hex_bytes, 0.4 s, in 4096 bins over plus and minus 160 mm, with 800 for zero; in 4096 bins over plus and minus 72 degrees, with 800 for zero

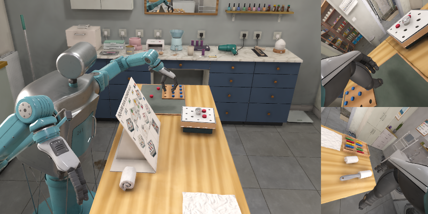R -229 515 574, 0 100 0, 71 0 -71, 96, tips 15 -12 123, 21 106 124, 4 106 125. L 56 640 1544, 1 100 0, -100 1 -5, 28, tips 15 -25 124, 24 -68 125, 7 -68 126. Base. Camera 1588, 0 44 90, 100 -1 0

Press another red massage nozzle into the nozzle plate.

80080080080080080000080080080080080080080080080046FADE8BB8007FB72EB53800800800800800800800800800800800800
